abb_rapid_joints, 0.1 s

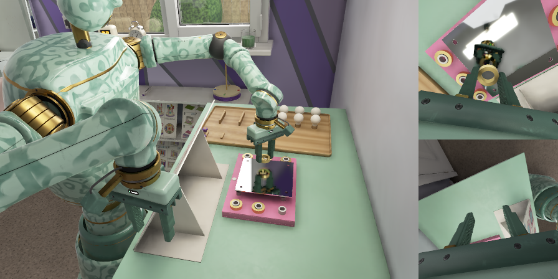R joints 141 77 -117 120 -117 120 100, 395 -373 281, 0 0 -100, -99 17 0, 53. L joints 102 23 -110 81 -108 83 -17, 557 123 97, 0 -2 -100, -76 -65 1, 35. Torso joints 276. Base. Camera 603 -707 700, -22 81 -54, 97 22 -7
T_ROB_R: MoveAbsJ [140.8,77.2,-116.5,119.9,-117.1,120.3,100.4], vmax, fine, tool0;
T_ROB_R: g_MoveTo 53.2;
T_ROB_L: MoveAbsJ [102.2,22.9,-110.3,80.7,-108.2,83.5,-17.1], vmax, fine, tool0;
T_ROB_L: g_MoveTo 35.3;
Set_torso [275.9];
Set_base [0.0,0.0,0.0];

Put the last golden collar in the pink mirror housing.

T_ROB_R: MoveAbsJ [140.7,77.3,-116.5,119.9,-117.0,120.2,100.4], vmax, fine, tool0;
T_ROB_L: MoveAbsJ [100.5,13.4,-108.8,70.0,-107.0,84.7,-16.1], vmax, fine, tool0;
T_ROB_L: g_MoveTo 0.0;
Set_base [0.0,-0.2,0.0];
